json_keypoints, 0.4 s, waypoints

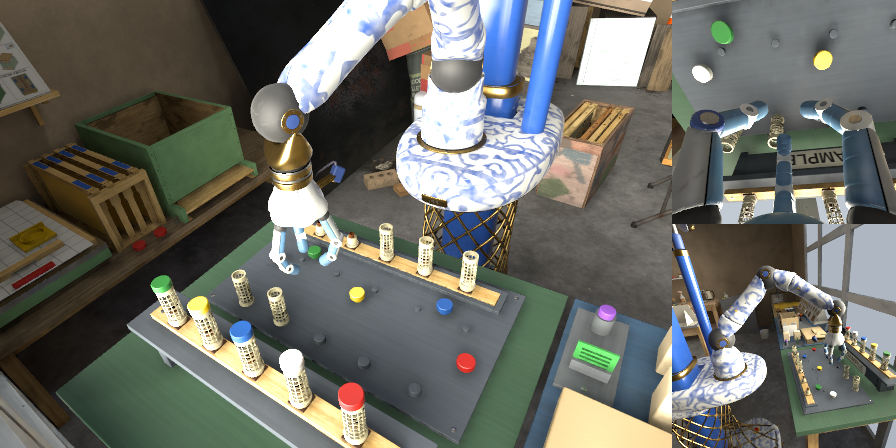R 565 -37 107, -2 -1 -100, 62 79 -2, 41, tips 0 -28 146, 24 14 146, -25 14 146. Base. Camera 946 337 566, -62 -50 -60, -57 82 -9
{"arm": {"points": [567.8, -36.6, 227.3, 546.6, -61.2, 107.9, 584.1, -13.5, 106.8], "thumb": [0.0, -28.2, 146.1], "index": [24.3, 14.1, 146.0], "middle": [-24.9, 14.5, 146.4]}, "base": [0.0, 0.0, 0.000]}

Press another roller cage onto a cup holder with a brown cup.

{"arm": {"points": [628.6, -60.8, 217.8, 608.8, -85.4, 98.1, 646.4, -37.7, 97.5], "thumb": [0.0, -27.5, 146.0], "index": [24.4, 14.2, 145.9], "middle": [-25.4, 14.3, 146.3]}, "base": [0.2, 0.1, 0.000]}
